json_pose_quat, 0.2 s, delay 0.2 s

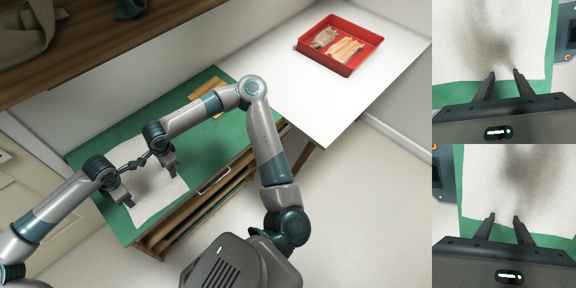R 532 -112 14, 1 0 -100, 100 1 1, 53. L 538 79 14, 1 0 -100, -100 -1 -1, 53. Base. Camera 91 27 903, 39 -35 -85, -66 -75 0
{"right": {"position": [0.532, -0.112, 0.014], "rotation": [0.004, 0.705, 0.709, 0.002], "gripper": 0.053}, "left": {"position": [0.538, 0.079, 0.014], "rotation": [0.003, -0.710, 0.704, -0.003], "gripper": 0.053}, "base": [0.000, 0.000, 0.000]}

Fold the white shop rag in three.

{"right": {"position": [0.532, -0.112, 0.008], "gripper": 0.050}, "left": {"position": [0.537, 0.079, 0.009], "gripper": 0.050}}
